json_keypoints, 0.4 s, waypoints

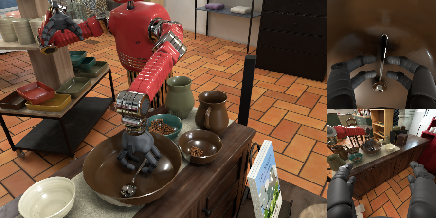R 505 -7 323, 47 79 -40, 86 -52 -1, 126, tips 18 -74 147, 18 74 147, -18 74 147, -18 -74 147. L 663 568 30, -2 -3 -100, -37 93 -2, 22, tips 18 19 131, 18 -19 130, -18 -19 130, -18 19 130. Camera 1085 1054 619, -64 -57 -51, -64 77 -5
{"right": {"points": [448.1, -101.1, 371.1, 442.2, 31.2, 324.1, 567.2, -44.5, 322.7], "thumb": [18.4, -73.8, 146.7], "index": [18.4, 73.6, 146.7], "middle": [-18.4, 73.6, 146.7], "ring": [-18.4, -73.6, 146.7]}, "left": {"points": [665.9, 571.7, 149.9, 655.3, 587.4, 29.5, 670.9, 548.5, 30.4], "thumb": [18.4, 18.8, 130.8], "index": [18.4, -19.1, 130.2], "middle": [-18.4, -18.9, 130.2], "ring": [-18.4, 18.9, 130.2]}}

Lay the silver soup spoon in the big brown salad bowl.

{"right": {"points": [447.9, -101.1, 371.2, 442.0, 31.1, 324.2, 567.1, -44.4, 322.9]}, "left": {"points": [618.0, 544.3, 273.5, 629.9, 573.5, 155.8, 645.6, 534.5, 155.2], "index": [18.4, -19.2, 130.1], "middle": [-18.4, -19.0, 130.1], "ring": [-18.4, 19.0, 130.2]}}
